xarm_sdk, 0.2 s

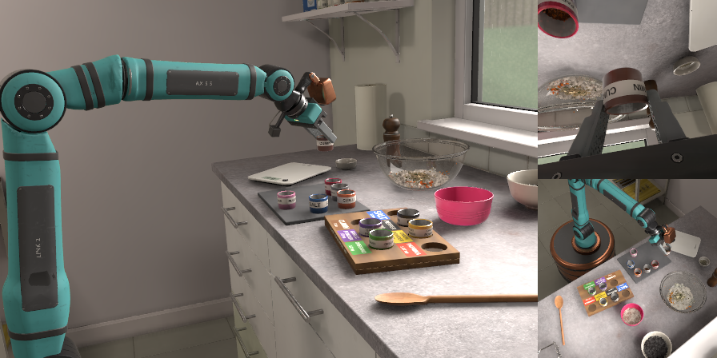R 828 -47 151, 70 2 -71, -2 100 0, 44. Camera -75 -1156 410, 52 81 -25, 83 -56 -7
arm.set_servo_cartesian([827.6, -47.0, 151.2, 179.7, 44.7, -179.1])
arm.set_gripper_position(338)

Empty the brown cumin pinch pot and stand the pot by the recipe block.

arm.set_servo_cartesian([874.6, -94.8, 173.7, 179.8, 44.8, -178.2])
arm.set_gripper_position(276)
